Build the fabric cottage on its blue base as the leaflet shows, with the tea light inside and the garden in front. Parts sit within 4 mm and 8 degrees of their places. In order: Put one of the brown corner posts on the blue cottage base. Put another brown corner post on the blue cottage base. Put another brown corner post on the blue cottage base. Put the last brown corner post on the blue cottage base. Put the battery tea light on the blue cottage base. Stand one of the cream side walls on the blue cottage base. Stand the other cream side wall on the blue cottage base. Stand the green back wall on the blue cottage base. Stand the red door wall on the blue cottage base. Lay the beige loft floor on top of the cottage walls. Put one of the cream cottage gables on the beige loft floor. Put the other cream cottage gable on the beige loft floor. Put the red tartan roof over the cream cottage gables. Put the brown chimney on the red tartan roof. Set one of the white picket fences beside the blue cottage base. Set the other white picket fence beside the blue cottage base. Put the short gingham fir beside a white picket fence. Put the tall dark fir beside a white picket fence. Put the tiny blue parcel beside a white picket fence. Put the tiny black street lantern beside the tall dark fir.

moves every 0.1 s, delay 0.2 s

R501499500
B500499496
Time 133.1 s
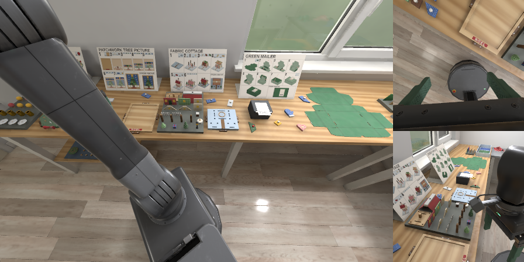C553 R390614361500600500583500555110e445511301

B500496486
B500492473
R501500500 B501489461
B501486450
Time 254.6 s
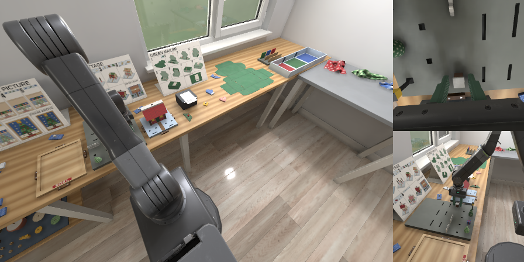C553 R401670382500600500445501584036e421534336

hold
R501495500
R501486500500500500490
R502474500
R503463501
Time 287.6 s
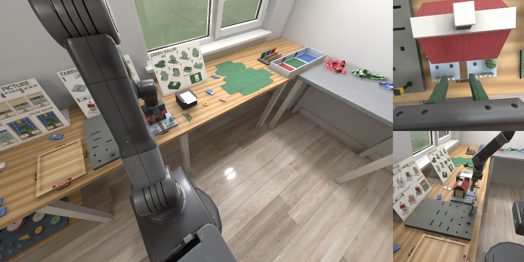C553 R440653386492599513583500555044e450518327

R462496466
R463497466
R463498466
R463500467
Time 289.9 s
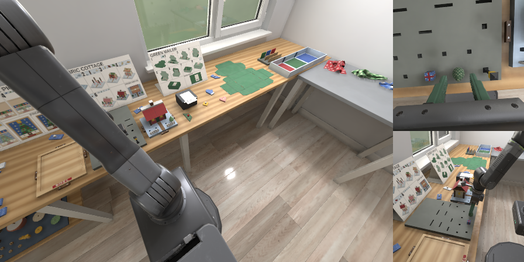C553 R401662351492599512583500555044e426520311

R501510500
R501503500
hold
R501499499500500500479
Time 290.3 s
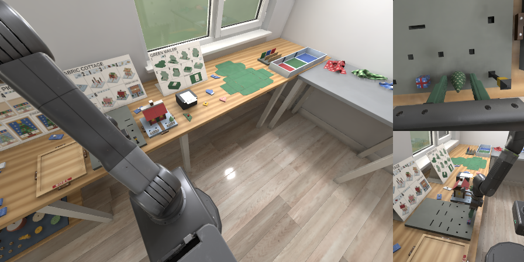C553 R401671351492599512583500555044e419526316

hold
hold
hold
hold
hold
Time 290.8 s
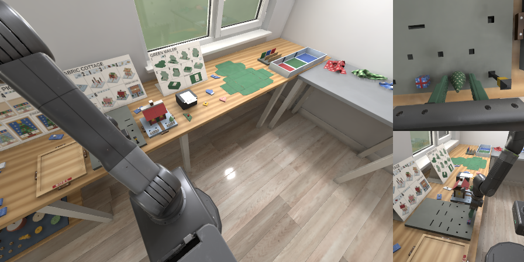C553 R401671351492599512583500555030e418526316

R500498500
R500492500
R502483501500500501490
R507473507
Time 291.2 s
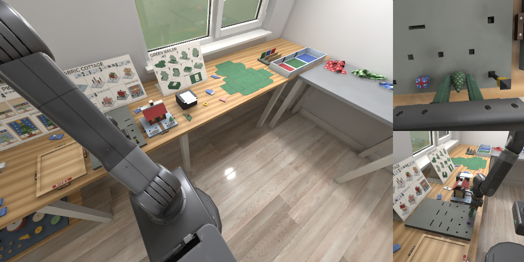C553 R401670351492599512583500555029e419526316

R514466514500500500500
R522468523
R528473531
R532480536
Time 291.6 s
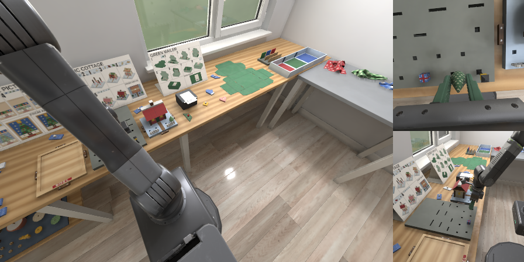C553 R405658356491599512583501556029e429519312

R534487538
R535495539
R533504537
R524521527
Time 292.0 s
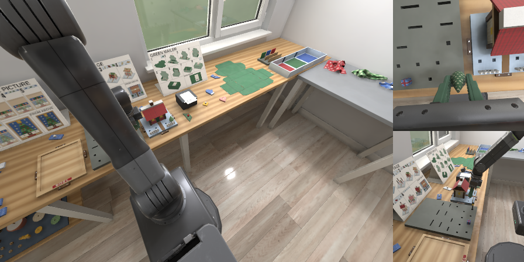C553 R419650372491599512583501556029e441515315

R514536516
R506537506
R502529501
R501515499
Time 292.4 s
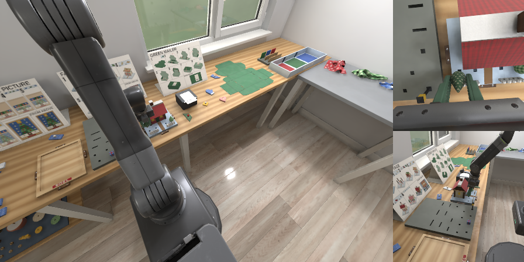C553 R428663382491599512583501556029e440523331

hold
hold
hold
R500500499
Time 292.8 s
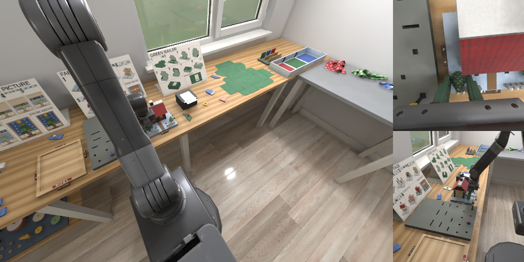C553 R428667382492599512583500555029e438526335

hold
R500501499
R500503499
R500505499
R501505499
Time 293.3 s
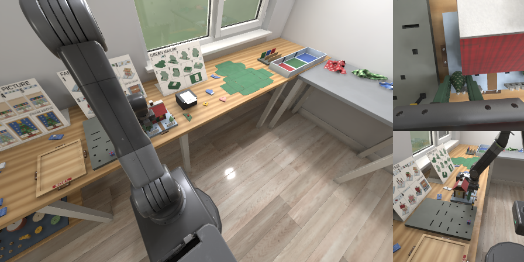C553 R428667382492599512583500555029e438526335

R501506499
R501506500
R500506500
hold
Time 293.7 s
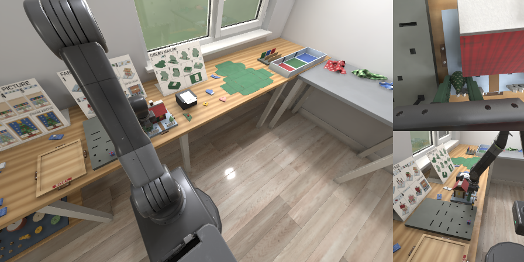C553 R428670382492599512583500555029e437527337

hold
R500500500500500500510
R500500500500500500506
hold
hold
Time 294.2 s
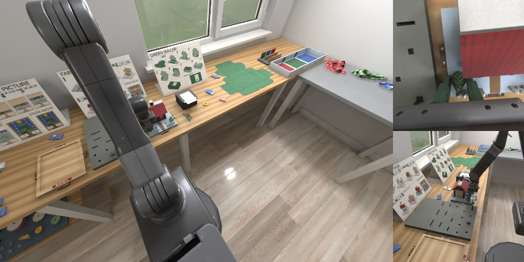C553 R428671382492599512583500555029e436528338

R501497499
R501481499
R499465498
R492460491
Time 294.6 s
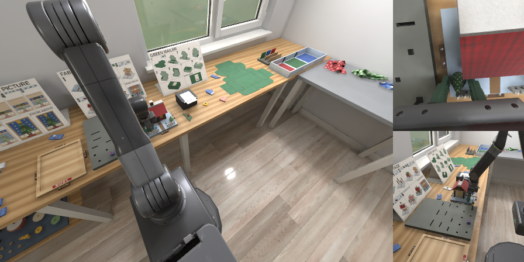C553 R428670382492599512583500555035e438526335

R483465483
R473480473
R465494465
R461502462
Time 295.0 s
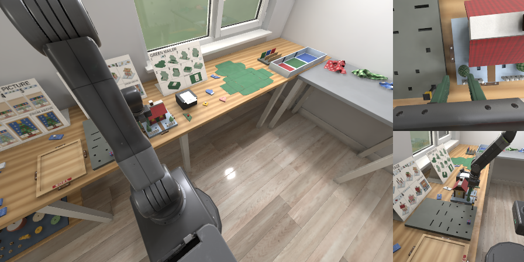C553 R422654377492599512583500555035e441518321

R461505461
R461508461
R461510462
R462513463
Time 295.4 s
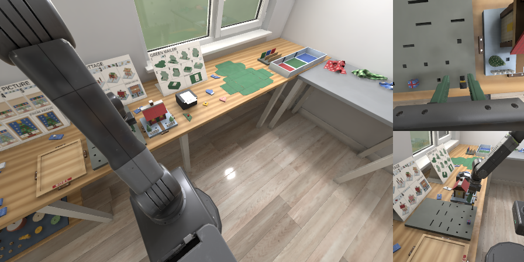C553 R408655363492599512583500555035e435517314

R464515465
R472516472
R482516481
R492511491
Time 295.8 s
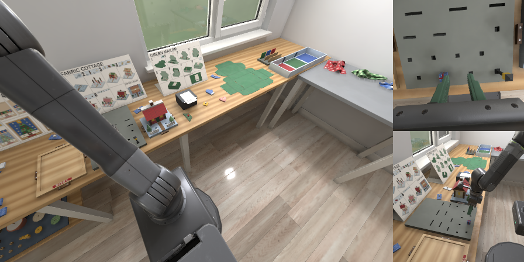C553 R391660347492599513583499555035e423520307

hold
hold
hold
R500507500
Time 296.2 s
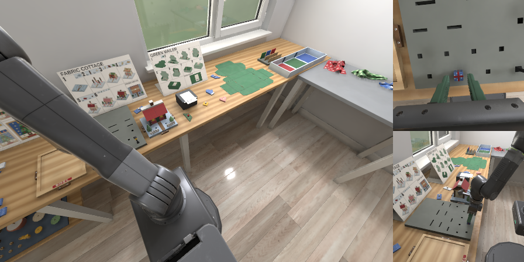C553 R386665342492599512583500555035e417523306

R500514500
R501515500
R501511499
R501505499
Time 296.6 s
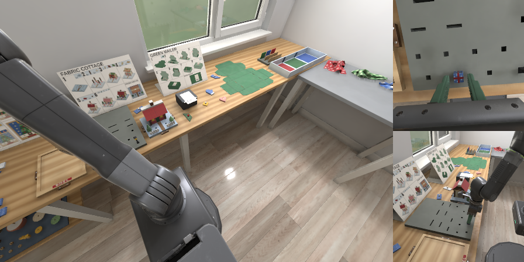C553 R386668342492599512583500555035e414525307

hold
R501500500
R500500500500500500478
hold
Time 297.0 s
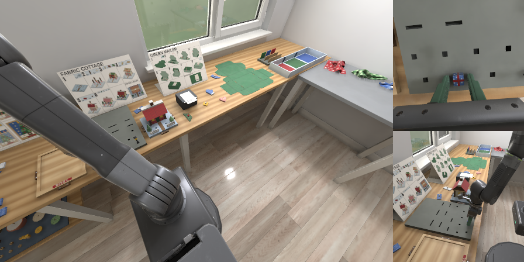C553 R386671341492599512583500555035e412527308

R501499500
hold
hold
hold
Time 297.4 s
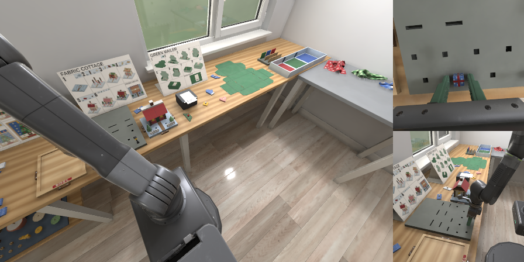C553 R386671342492599512583500555024e411527308

R501498499
R501492500
R502484501501500500490
R509474507
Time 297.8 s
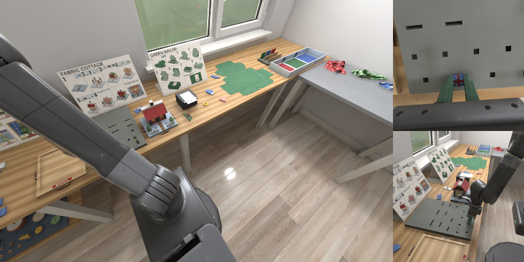C553 R386671341492599512583500555019e412527308

R517468514500500500500
R527471522
R535479528
R539485532
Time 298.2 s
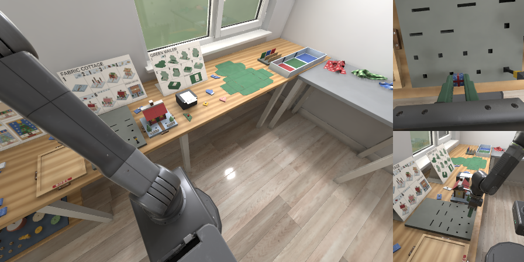C553 R391659346491599513583500555019e422520306

R539489533
R539493534
R540496534
R541498534
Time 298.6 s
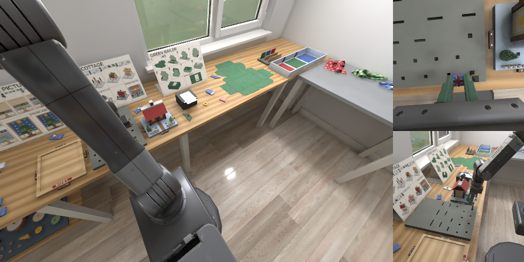C553 R408653360491599512583501555019e435516310

R541500534
R540503534
R540506534
R540509533
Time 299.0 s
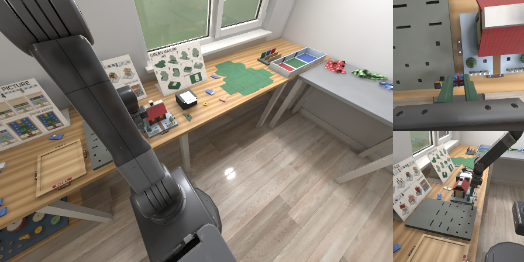C553 R425652375491599512583501556019e443516319

R539512532
R537518531
R533523528
R523524519
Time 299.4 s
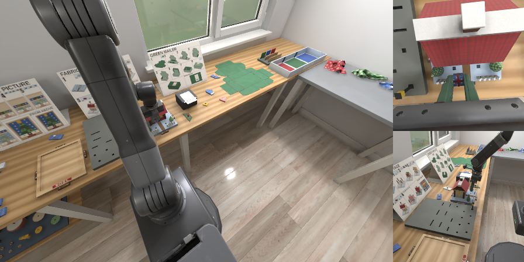C553 R442657390491599512583500556019e449520331

R512522509
R504513503
hold
hold
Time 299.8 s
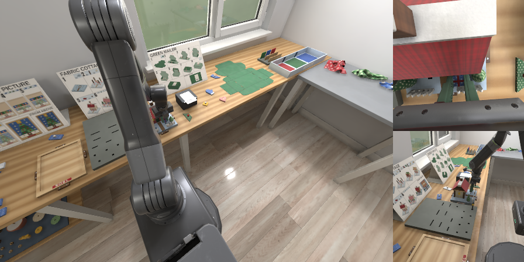C553 R451667398492599512583500555019e452528345

hold
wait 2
R499499498
hold
hold
